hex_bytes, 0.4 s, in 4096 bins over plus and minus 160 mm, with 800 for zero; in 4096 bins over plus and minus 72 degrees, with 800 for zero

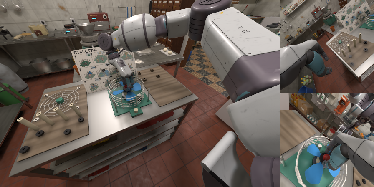R -86 383 464, -2 100 -1, 61 1 -79, 34, tips 21 31 153, 30 85 154, 5 85 154. L -620 213 68, 0 100 1, 19 1 -98, 18, tips 21 -31 153, 23 -84 155, 9 -54 93. Base. Head -33 45. Camera 496, 0 70 71, 100 0 0

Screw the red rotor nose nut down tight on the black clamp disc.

7EA7E78007FA7F93B7B6D800800800800800800800800800800800800800800800D97800800800800800800800800800800800800800800
